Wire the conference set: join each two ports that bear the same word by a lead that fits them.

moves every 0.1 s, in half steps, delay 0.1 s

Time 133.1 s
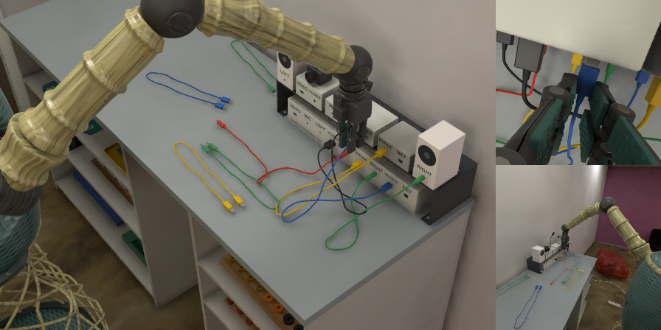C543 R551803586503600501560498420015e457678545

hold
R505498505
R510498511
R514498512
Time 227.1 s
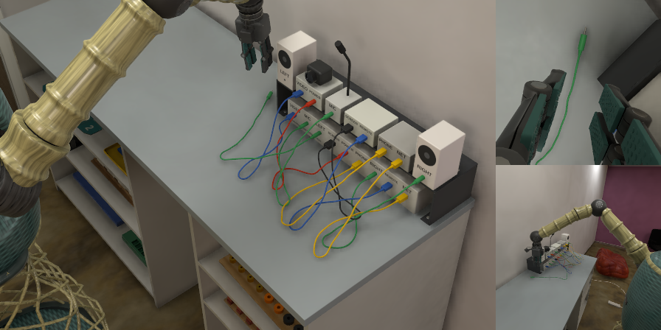C543 R497801672509600501591492458036e451683571

R514606512502494498500e524560535
R507596503502496498500e516548526
R502570498e511534518
R500544498
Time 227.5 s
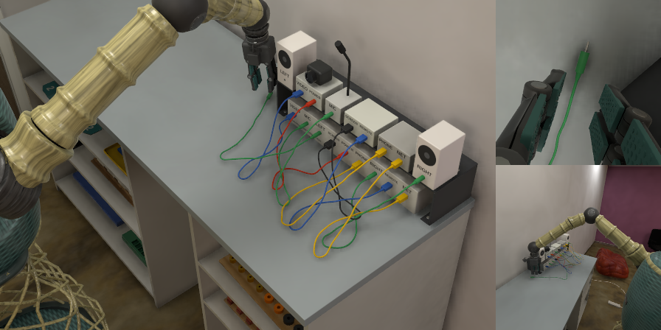C543 R499823675509600501592492462036e457697580

R500518498
R500506498
hold
hold
R504514499503498506484
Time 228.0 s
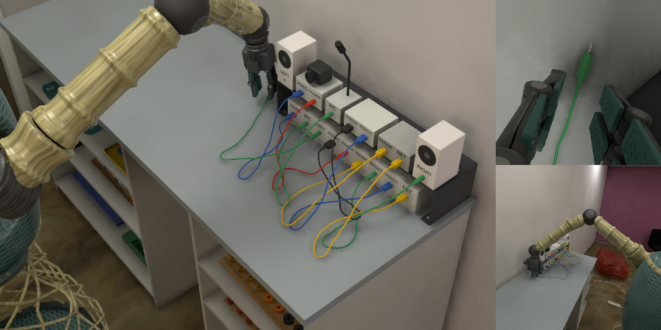C543 R499827674510600501592492462036e458700582

R506528499504498513500
R506536499504500512500
R504532501503500508500
R498522502
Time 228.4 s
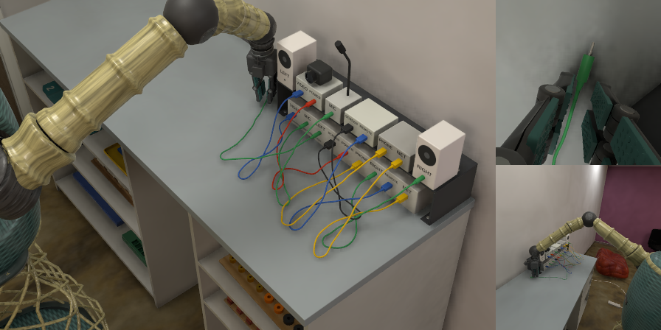C543 R501832674503600504593498463020e462706580

R498516500
R500510498
R500504500
hold
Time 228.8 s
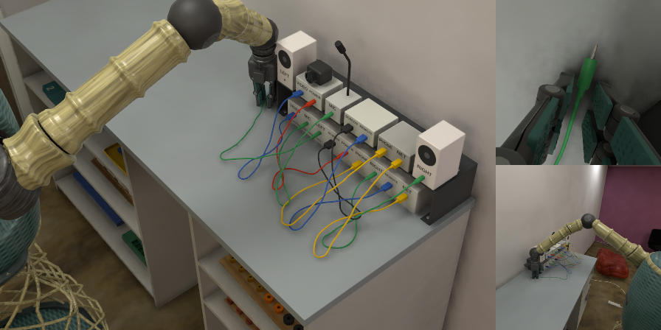C543 R501835674502600505593500463020e464708580

hold
R500504500500500500490
R500504500500500500490
R500504500500500498482
hold
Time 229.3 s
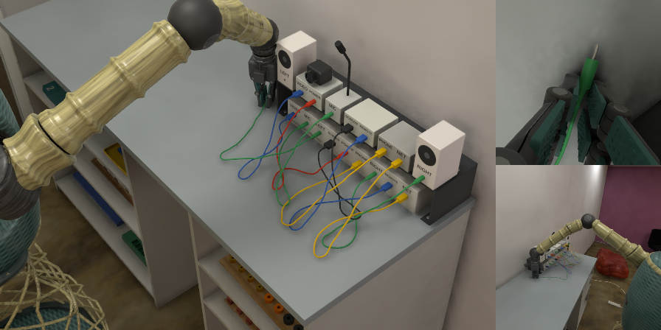C543 R501836674501600504593500463011e464709580

hold
hold
hold
hold
R500484500
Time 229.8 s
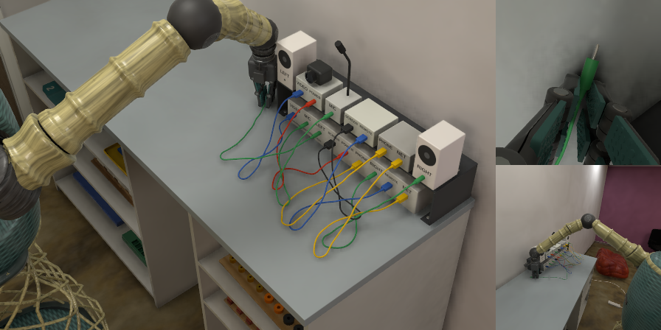C543 R501836674502600504593500463010e463709580

R497462496
R491430485e496456466
R486408474e494442450
R484390464500502502500e485426444
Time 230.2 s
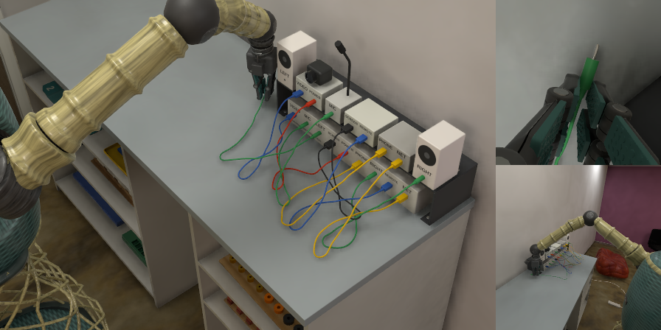C543 R499825672503600505593499463010e463703577

R478386463500504502500e476422441
R464384467500510500500e465418447
R449396474500520500500
R435432472500538500500
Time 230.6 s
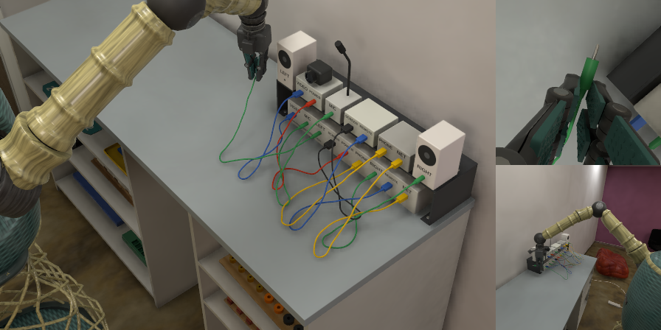C543 R493801665503600506591500457010e457686565

R431472463502552500500
R462494429502546500500
R503500398502534500500e481456436
R539508394502526500500e505480432
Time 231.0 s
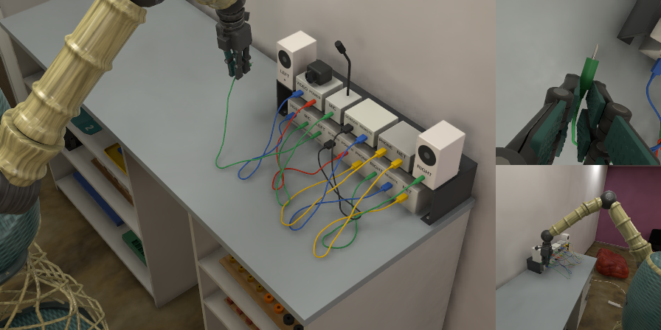C543 R483795653506600506572500431010e444670559

R557520416500520500500
R561528466498512500500
R560530506498508500500
R548526522
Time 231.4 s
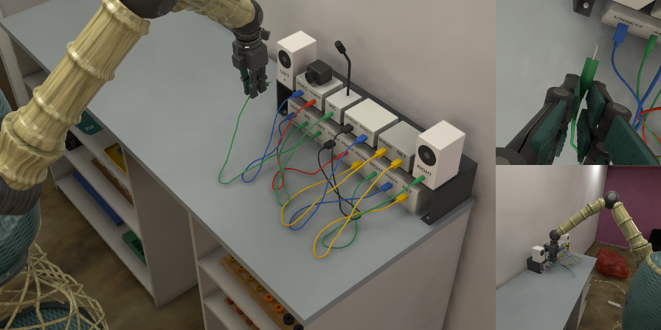C543 R494799640506600506563501422010e447669549

R534518523
R514506514
hold
R498498500
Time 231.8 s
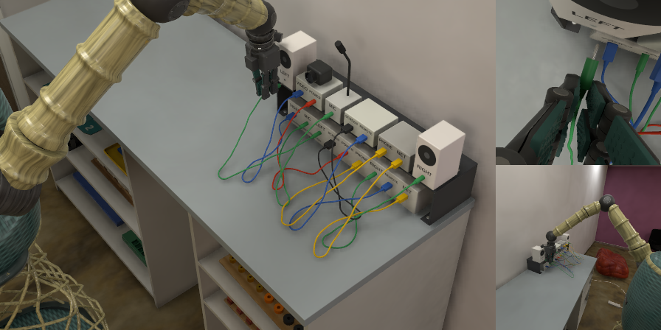C543 R501803643506600505562500421010e451675554

hold
R500500502
R499502508502502498500
R498502512501504496500
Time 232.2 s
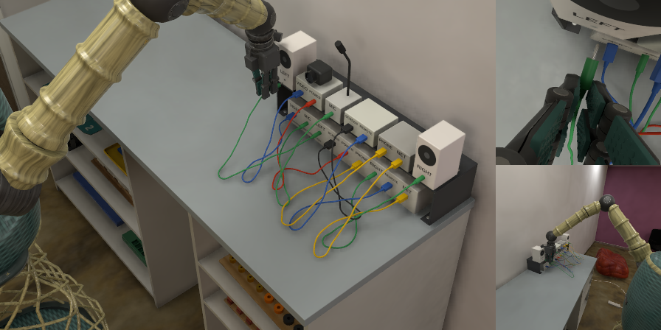C543 R501803643507600506562500421010e451674554

R500502514
R502502512
R503502508502500500500
R505500507
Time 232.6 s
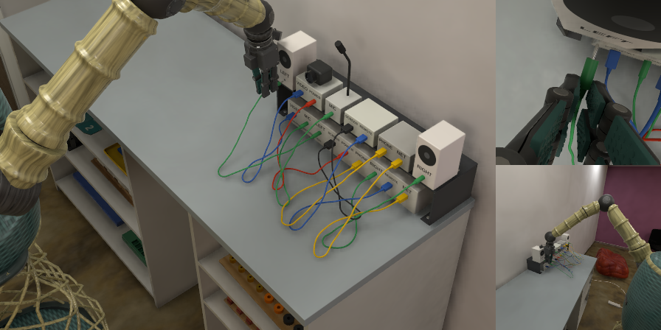C543 R501804646508599506560500420010e450675557

R507498507
R510498509
hold
hold
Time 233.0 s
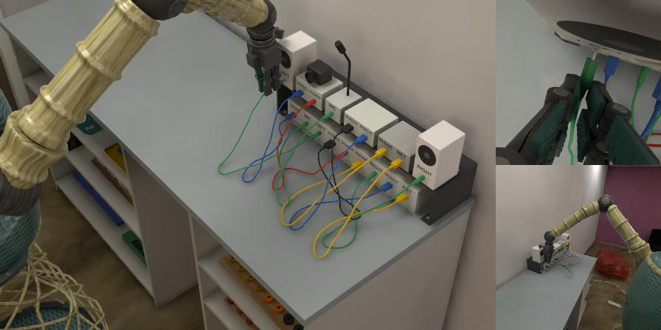C543 R503803647508599506560500420010e451676557

hold
R507500505
R512500510
R514500512
R516500514e509510505
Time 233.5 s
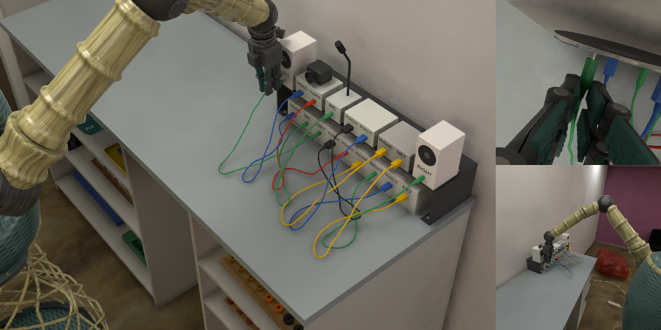C543 R503803648508599506560500420010e452676558

R519500517e509510505
R523502518e507510507
Re503506506
hold
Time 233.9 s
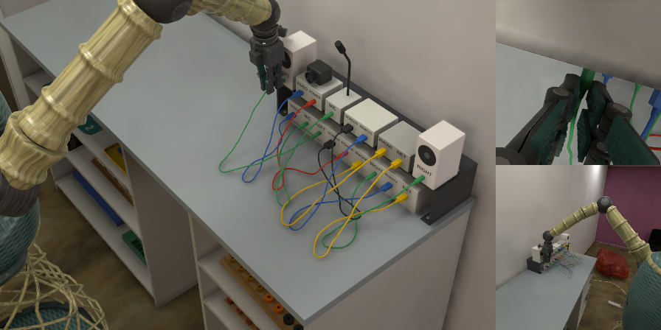C543 R505803649507600505560500420010e453678558

R511504508
R507504505
R505504505
hold
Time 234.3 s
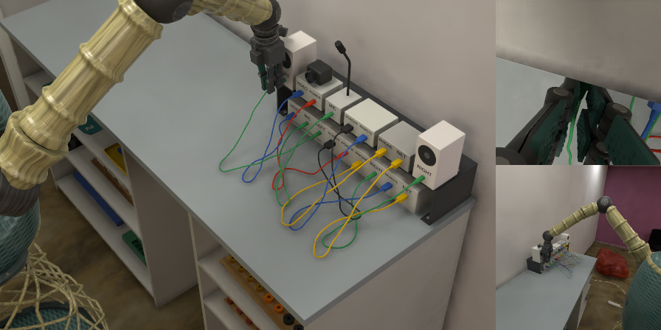C543 R505803649507600506560500420010e453678558

hold
R505504505502500498536
hold
hold
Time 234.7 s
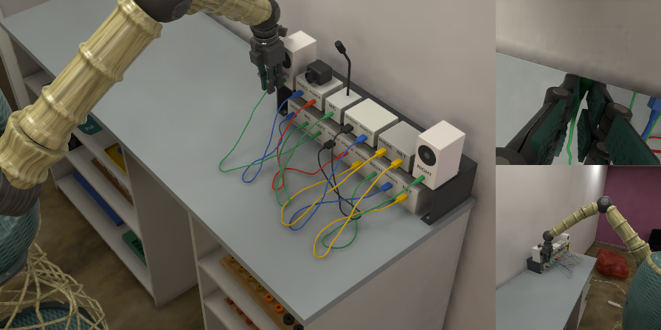C543 R505803649508599506560500420017e452677558

hold
hold
hold
R496492499
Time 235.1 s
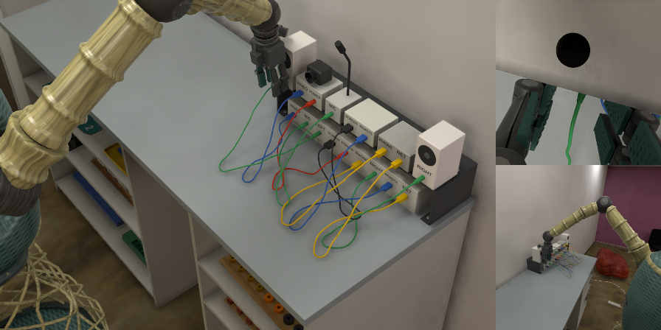C543 R505803649509599507560500420046e452678559

R489478492
R479452483
R467428475
R458412468498500502500e465448447
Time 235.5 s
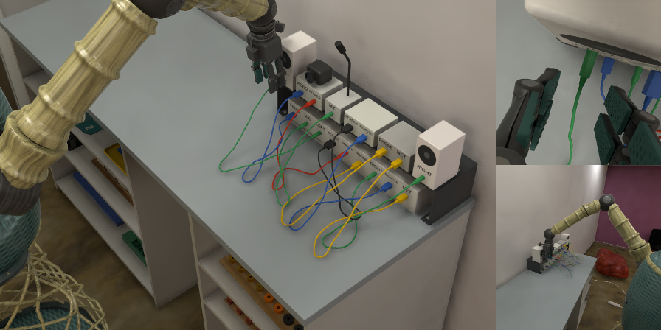C543 R502796647509599507560500420046e450674556

R449406462e461446437
R437414452497500505500e456444432
R421434440495500505500e452446431
R410456432495500507500e452452431
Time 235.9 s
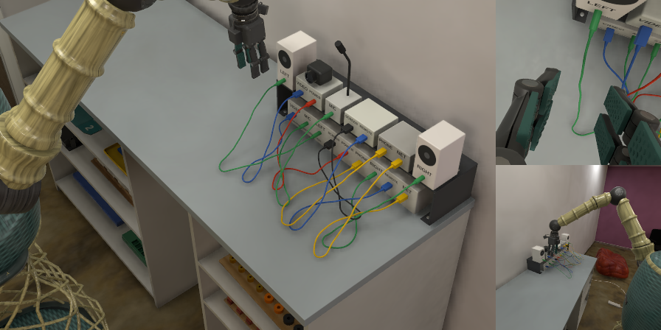C543 R490778638507600506560500420046e441661543

R405472427493500507500e452458431
R409480428493500507500e457466436
R416486435495500507500
R433490448495500507500
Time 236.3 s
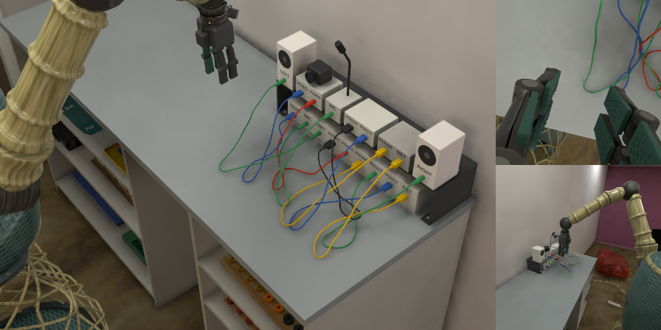C543 R470771623503600502560500420046e430652528

R454492465
R475496482
R489500492
R498500498498500502500
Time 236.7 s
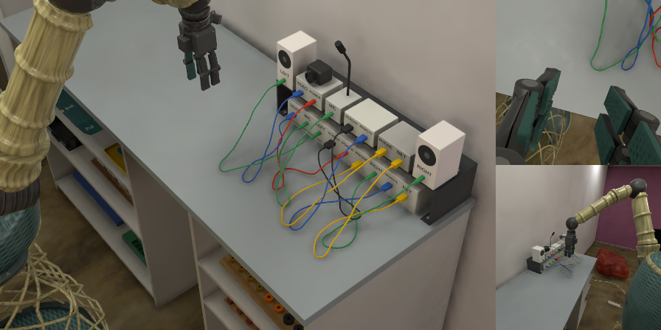C543 R461770616501600501560500420046e424648521

hold
hold
hold
hold
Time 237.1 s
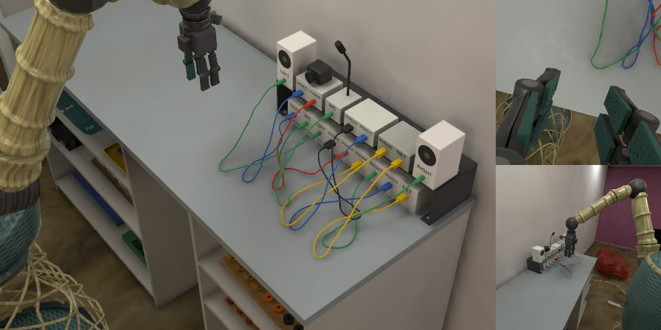C543 R461770616500600500560500420046e424648521

hold
hold
hold
hold
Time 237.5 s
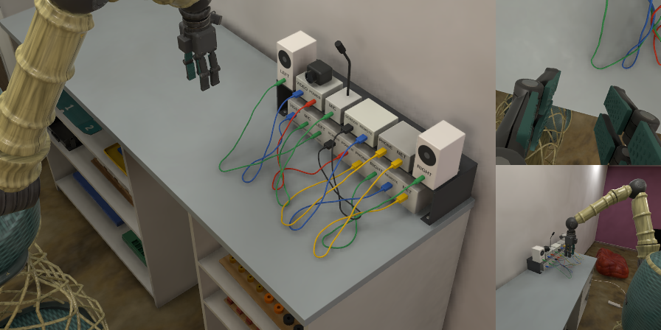C543 R461770616500600500560500420046e424648521

hold
hold
hold
hold
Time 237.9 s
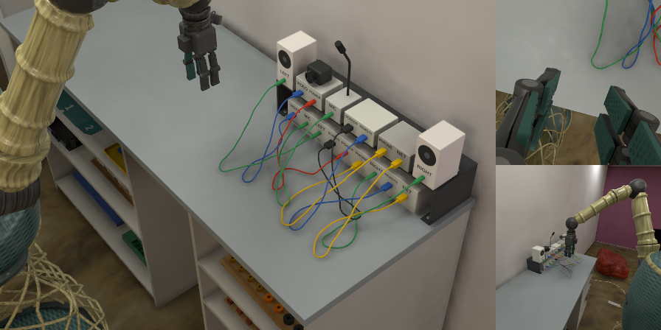C543 R461770616500600500560500420046e424648521

done
